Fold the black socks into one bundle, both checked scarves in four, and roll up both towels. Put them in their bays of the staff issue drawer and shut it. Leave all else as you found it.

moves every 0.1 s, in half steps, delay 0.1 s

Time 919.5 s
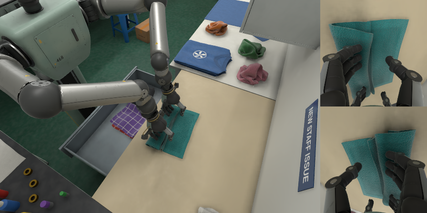C553 R499687344527595489416530546051t500464645i523534647m500534646r477534647e422583319 L514686377525595484584470455052t500536645i523467647m500466646r477466646e491581454

R479498507503500505500t500506499i500497500m500497500r500497500 L480498506503500505500t500494499i500504500m500503500r500503500
R477500508504500507500t500502500 L476502506504500507500t500498500i500502500
R477502508504500507500t500502500m500499500 L474502507504500507500t500498500m500501500r500501500
R475502509504498507500t500505499i500496499m500497499r500497499 L475500509504500507500t500495500i500503500m500503500r500503500
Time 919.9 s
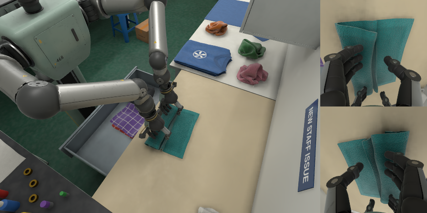C553 R495687346524597491415525547046t500468645i523531647m500531646r477531647e422582318 L510686378521597485585474455046t500532645i523470647m500468646r477469646e491580454

R474502507504498507500t500503500i500497500m500497500r500497500 L475500509504500507500t500498500
R476502506505500509500t500501500i500499500m500500501r500499500 L475502509505500509500t500499500i500501500m500501500r500501500
R477502508505500509500t500503500i500498500m500498500r500498500 L474502507505500509500t500496500i500502500m500502500r500502500
R477502508505500509500t500502500i500498500m500498500r500498500 L476500506505500509500t500499500i500501500m500501500r500501500
